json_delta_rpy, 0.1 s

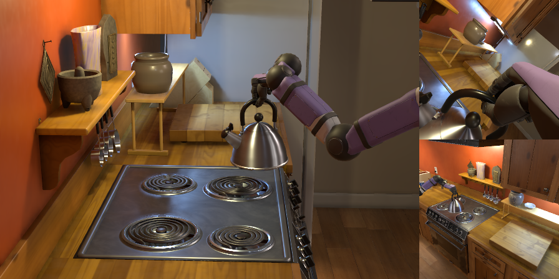R 479 -531 307, 15 -34 -93, 36 -85 37, 0, tips 15 45 120, 22 56 121, 6 49 121, -8 28 64, -17 31 57. Base. Camera 458 1570 809, 8 -96 -28, -100 -8 0

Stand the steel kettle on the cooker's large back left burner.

{"base": {"forward": -0.7, "left": 6.7, "turn_left": 0.0}}
